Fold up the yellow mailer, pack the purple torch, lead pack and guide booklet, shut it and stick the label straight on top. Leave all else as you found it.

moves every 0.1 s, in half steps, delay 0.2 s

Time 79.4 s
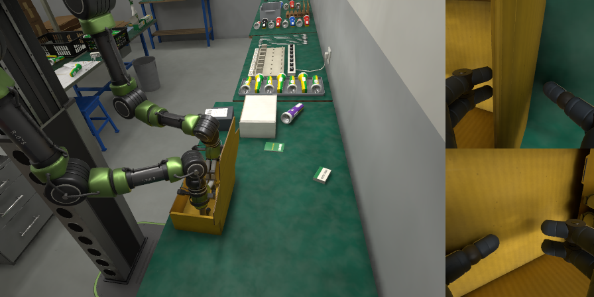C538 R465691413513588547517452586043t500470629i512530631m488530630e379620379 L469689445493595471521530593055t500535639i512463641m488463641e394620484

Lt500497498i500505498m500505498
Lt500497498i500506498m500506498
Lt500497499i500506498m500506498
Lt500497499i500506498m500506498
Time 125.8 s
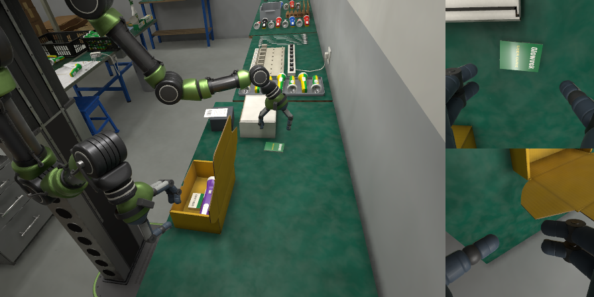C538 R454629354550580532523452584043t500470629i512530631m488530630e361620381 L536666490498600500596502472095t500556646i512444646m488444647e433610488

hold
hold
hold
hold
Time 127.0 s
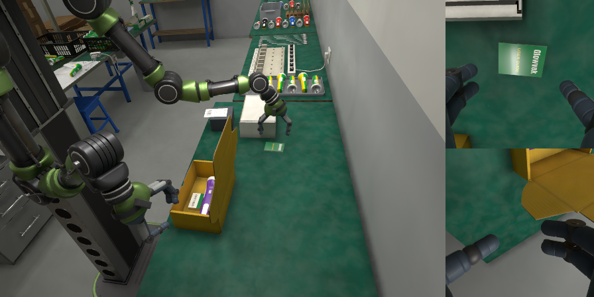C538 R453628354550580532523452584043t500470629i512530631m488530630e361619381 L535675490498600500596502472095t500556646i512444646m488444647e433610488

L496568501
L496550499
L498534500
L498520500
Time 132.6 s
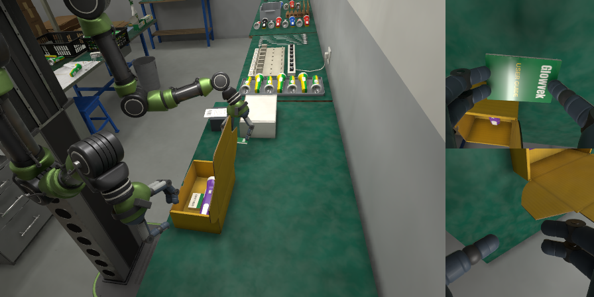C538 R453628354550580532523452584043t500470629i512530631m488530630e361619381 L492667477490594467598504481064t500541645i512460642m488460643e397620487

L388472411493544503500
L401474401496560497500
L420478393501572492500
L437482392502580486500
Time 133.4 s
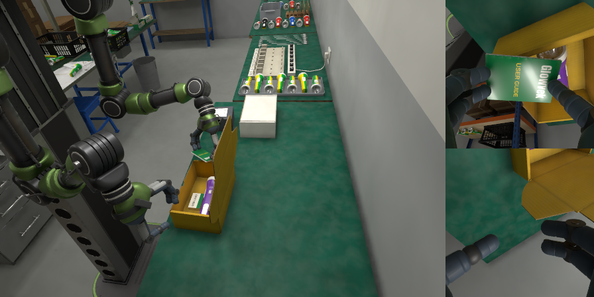C538 R453628353550580532523452584043t500470629i512530631m488530630e361619381 L462660447475594477570501428064t500541645i512460642m488460643e379619487

L470508403506582473500
L471512405506582471500
L472514411506578471500
L471516419506574471500
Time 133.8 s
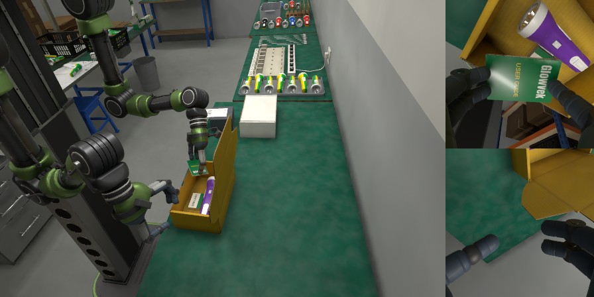C538 R453628353550580532523452584043t500470629i512530631m488530630e361619381 L456661432481598492530498405064t500541645i512460642m488460643e383620488

L474514431504564474500
L478512444503552478500
L485508463502534486500
hold
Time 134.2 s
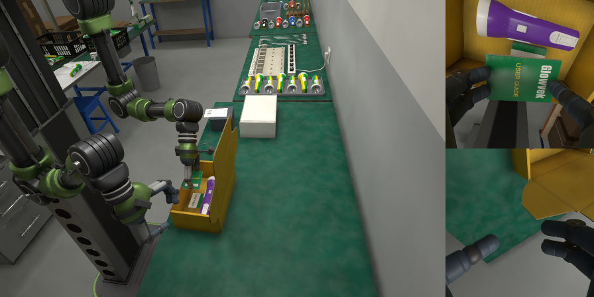C538 R453628353550580532523451584043t500470629i512530631m488530630e361619381 L453663419495600501490500401064t500541645i512460642m488460643e388620487

hold
hold
hold
L497526504
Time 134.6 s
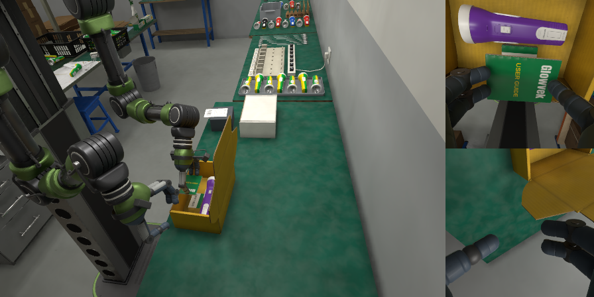C538 R453628353550580532523451584043t500470629i512530631m488530630e361619381 L451664415500600502479502402064t500541645i512460642m488460643e389620486

L497552504
L497568504500502500500
L497570504
L498568502
L498566502
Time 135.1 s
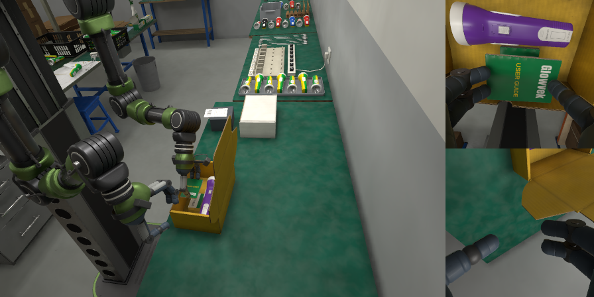C538 R452628353550580532523451584043t500470629i512530631m488530630e361619381 L451671416500600502479502402064t500541645i512460642m488460643e389620486

L498556502
L498546502
L498532502
L500522502
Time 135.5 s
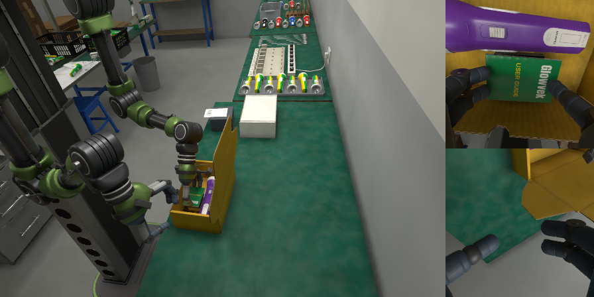C538 R453628353550580532523451584043t500470629i512530631m488530630e361619381 L451681416500600502478502402064t500541645i512460642m488460643e389620486

hold
hold
hold
hold
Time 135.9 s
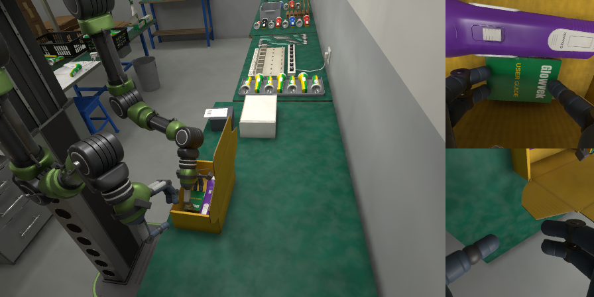C538 R453628353550580532523451584043t500470629i512530631m488530630e361619381 L451686416500600502478502402064t500541645i512460642m488460643e389620486

R500500502500496500500t500501500i500499500m500499500 Lt500495500i500504500m500504500
R502502502500494498500t500505498i500496498m500497499 L498498500t500500499i500501500m500500501
R504502503498490498500t500502500i500498500m500499500 Lt500502501i500498502m500498502
R504504503498488498500t500505498i500496499m500496499 Lt500503501i500497504m500497504
R504504503498486498500t500498501i500501501m500500501 L498496500t500505501i500495504m500496503
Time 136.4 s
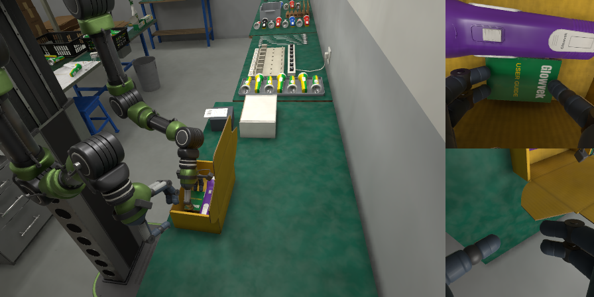C538 R453629354550580533521451585038t500472629i512528630m488528630e361620381 L451686416500600502478502402065t500542645i512460643m488460643e389620486

R504504503498486498500t500498501 L498492502t500506500i500495502m500495502
R504504503498486498500 L498482502t500507500i500496501
R506504503499484496500 L498470502t500504500m500497500
R505506505499484496500 L498450502t500501500
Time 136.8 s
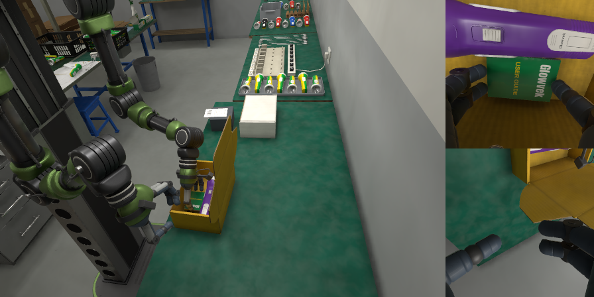C538 R454630354548580536514452586039t500472629i512528631m488528631e362620381 L451685416500600502478502402076t500547646i512454647m488454647e389620486

R505506505499482496500 L498432502
R507506505499482496500 L498414502m500499500
R507506505499480496500 L500404502
R508508503497480493500 L500400500
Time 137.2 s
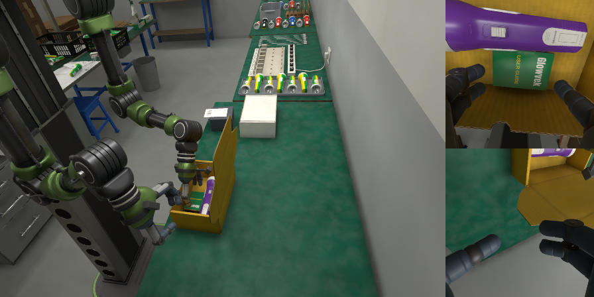C538 R455631354546579540505452588039t500471629i512528631m488528631e362620381 L451677416500600502478502402080t500549646i512452647m488452647e388620487

R508508503497478493500 L502404502500502498500
R507508505497478493500 L508422513498514488500
R507508505497480493500 L516444527495530477500
R507508505497480493500 L526458540493548465500
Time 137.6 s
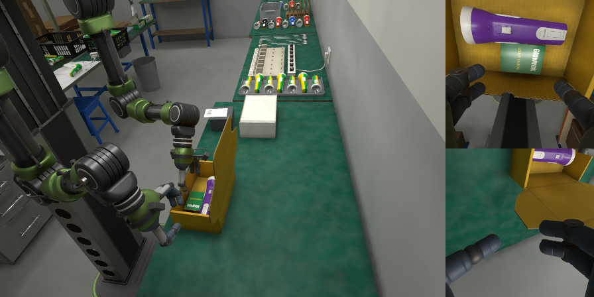C538 R457632355543578545493453588039t500471629i512528631m488528631e363620381 L452662416501600502477502403080t500549646i512452647m488452647e389620486

R507508505497480493500 L531462549492560456500
R509506505497478493500 L537460554491566448500
R510508503497480492500 L539458554494568445500
R510508503497480492500 L539456554496568443500
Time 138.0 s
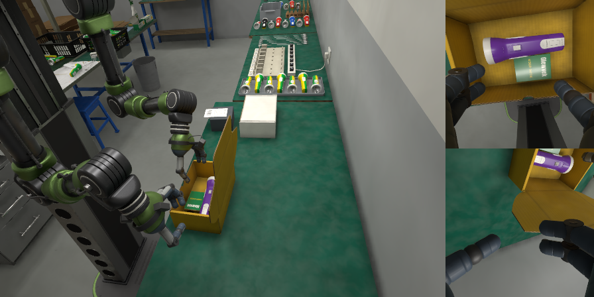C538 R458634356541578548481455588039t500471629i512528631m488528631e363620381 L457654422520598495453505412080t500549646i512452647m488452647e386620488

R507508505497480492500 L537454554498568441500
R507508505497480492500 L537454554501568437500
R507508505495480491500 L539452554501566436500
R508508503495480491500 L539454554505564436500
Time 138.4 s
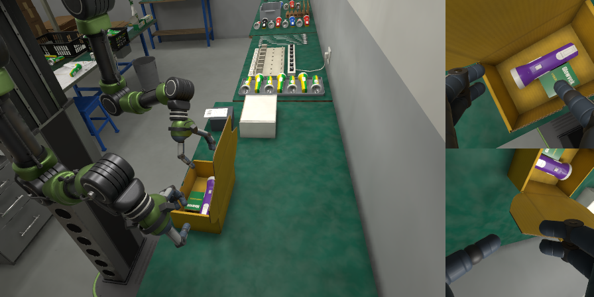C538 R460635356538577552469458585039t500471629i512528631m488528631e364620380 L464647431545587480428522434080t500549646i512452647m488452647e379619491

R508508503495480491500 L539452552508562434500
R508508503497480492500 L538454548512562433500
R510508503497480490500 L538456546514562433500
R510508503495482489500 L536456544516560434500
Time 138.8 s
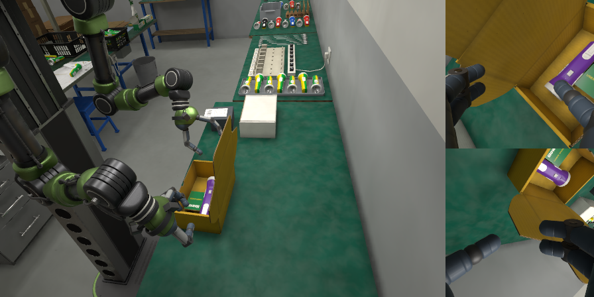C538 R461636357536576554458461582039t500471629i512528631m488528631e364620380 L471639439563567461423551463080t500549646i512452647m488452647e372618491

R510508503495482489500 L536458544520558432500
R509508505495482489500 L532462541524558433500
R509510505495482489500 L533466539526558433500
R509510505496482487500 L529470537530558436500
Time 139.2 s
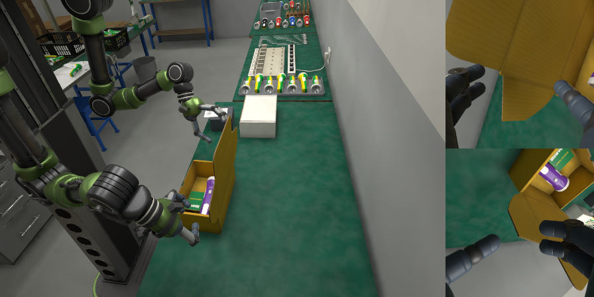C538 R463638358534575556447466578039t500471629i512528631m488528631e365620380 L478631446569546444440580493080t500549646i512452647m488452647e368618488

R510510503496482487500 L527474536532556436500
R510510503496482487500 L525478536536556436500
R508510503496482487500 L523482534537556437500
R508508503494484487500 L524490532539556439500
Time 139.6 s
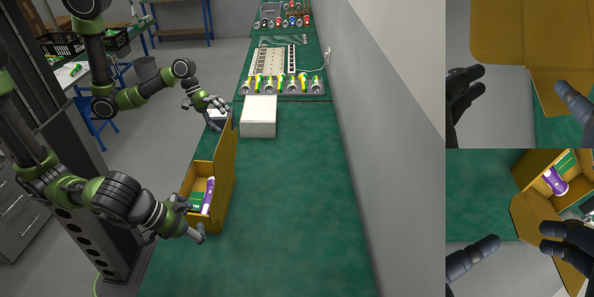C538 R465640358533574558437471572039t500471629i512528631m488528631e365620380 L483626451562532429475594521080t500549646i512452647m488452647e370618485

R508508503494484487500 L522496529541556441500
R510508503496484487500 L520506527543556444500
R510508503496486487500 L519512525543558444500
R508508503496488487500 L517520525544558446500
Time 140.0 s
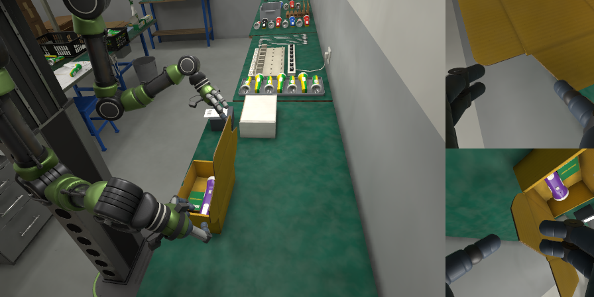C538 R467641359532574559429478567039t500471629i512528631m488528631e365620380 L487625456548530418517589543080t500549646i512452647m488452647e375619484

R508508503496488487500 L517526525546558446500
R505508505495488489500 L517534523546560448500
R506508503495490489500 L517540521546560450500
R506508503497490490500 L516546518548560450500
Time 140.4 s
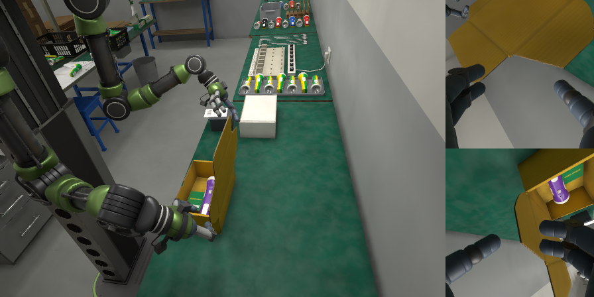C538 R468643359533573560423485561039t500471629i512528631m488528631e365620380 L489628460531539413557565550080t500549646i512452647m488452647e380620484

R508508503497492490500 L514552516547560452500
R506506503497492492500 L512554514545560454500
R506506503497492492500 L512552512543558456500
R504506503497492492500 L513548510538550461500
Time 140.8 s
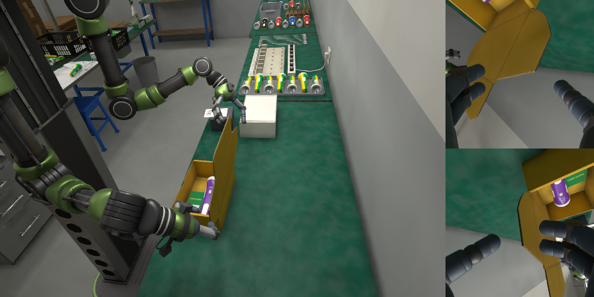C538 R470644360534572560419490557039t500471629i512528631m488528631e364620381 L492636463514556418586534538080t500549646i512452647m488452647e386620485

R504504503497494492500 L511540510533542466500
R502502502 L507526507522526477500
L501512504512514488500
hold
